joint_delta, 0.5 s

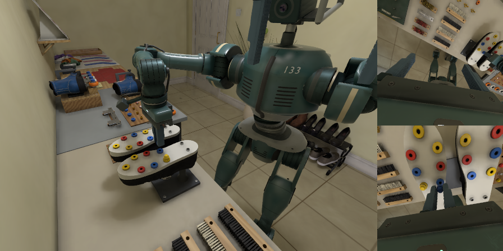R joints 99 43 -90 103 -82 94 76, 451 -172 198, -1 0 -100, -27 -96 0, 15. L joints 148 15 -130 59 -34 105 -148, 470 152 481, 0 0 -100, 0 -100 0, 110. Torso joints 368. Base. Camera 728 203 527, -63 -58 -52, -68 74 1

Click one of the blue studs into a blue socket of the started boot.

R487504494507487487501485 B500500500
